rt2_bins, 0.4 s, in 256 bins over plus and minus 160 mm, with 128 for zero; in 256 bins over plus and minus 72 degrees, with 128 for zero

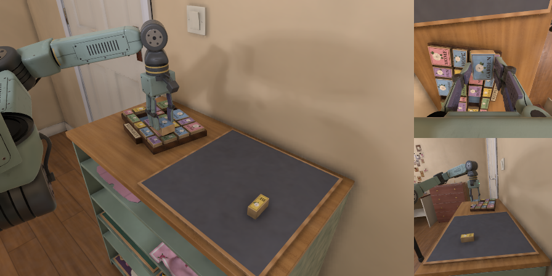R 672 53 100, 0 -1 -100, -94 33 0, 45. Base. Camera 107 -429 494, 73 42 -53, 50 -87 0

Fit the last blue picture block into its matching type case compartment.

0 166 193 127 129 128 123 180 128 128 128
